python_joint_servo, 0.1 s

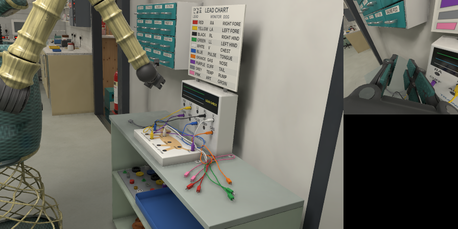R joints 156 1 -9 124 106 -59 61, 729 -136 1036, 60 72 -35, 58 -69 -42, 27. Torso joints 494. Base. Camera 55 -1498 1328, 47 84 -29, 88 -47 4
arm.servo_j([2.730, 0.021, -0.164, 2.170, 1.852, -1.026, 1.063])
arm.gripper.move(0.027)
torso.move(0.494)
base.move(0.000, 0.000, 0.000)

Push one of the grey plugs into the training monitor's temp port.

arm.servo_j([2.691, -0.001, -0.137, 2.131, 1.698, -1.080, 1.007])
torso.move(0.495)
